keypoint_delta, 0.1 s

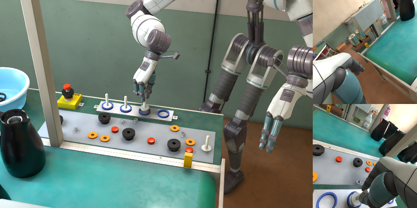R -27 896 1266, 1 100 0, -64 1 -76, 0, tips 21 44 153, 25 71 155, 9 54 84. L 394 741 860, 0 100 0, 51 0 86, 119, tips 21 14 152, 30 -130 154, 6 -130 154. Base. Camera 992, 2 59 80, 100 -3 0

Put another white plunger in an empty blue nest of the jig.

R500506499t501505499i501494499m500499501 L500500500m500500500 B500500500
